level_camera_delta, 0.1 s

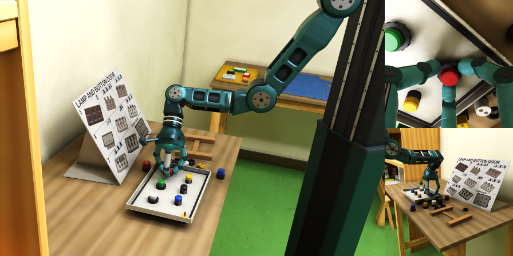R -18 649 1070, 0 100 1, 10 -1 99, 26, tips 0 -21 152, 19 11 152, -18 11 152. Base. Camera 696, 4 42 91, 100 -9 0

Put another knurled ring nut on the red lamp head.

R500501500500557501485t500507497i492492496m509492496 B500500500
